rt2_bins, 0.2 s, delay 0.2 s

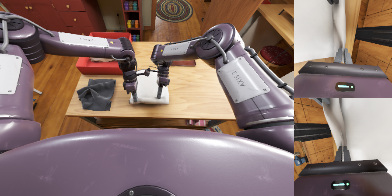R 407 -73 35, -72 14 -68, 68 0 -73, 4. L 377 65 59, -44 -14 -89, -89 0 45, 8. Base. Head 0 63. Camera 99 0 603, 46 0 -89, 0 -100 0

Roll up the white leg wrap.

0 129 128 128 128 128 128 241 135 128 125 128 146 128 239 128 128 128 128 128
